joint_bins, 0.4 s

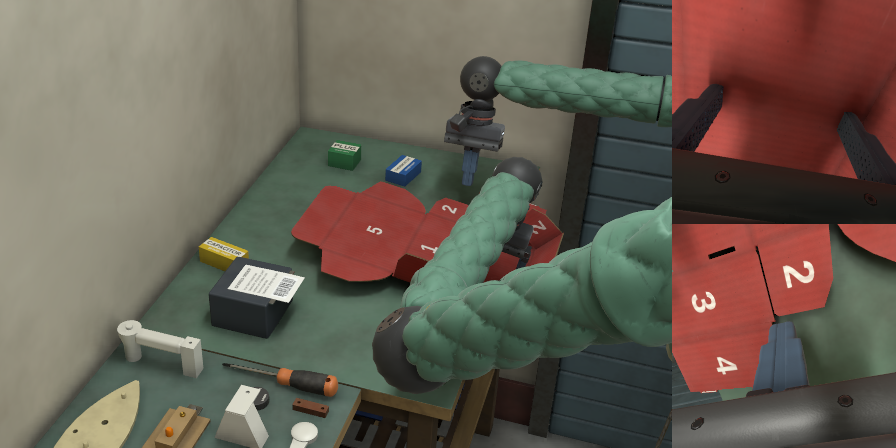R joints 26 53 -30 88 71 -88 -87, 732 -514 877, -5 24 -97, 98 22 0, 0. L joints 46 -3 -84 84 35 -94 7, 587 -315 820, 17 5 -98, -96 -23 -18, 100. Torso joints 854. Camera -7 1067 1902, 47 -69 -55, -83 -56 0

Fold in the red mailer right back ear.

129 120 123 115 121 134 122 0 130 128 119 134 111 125 138 233 128
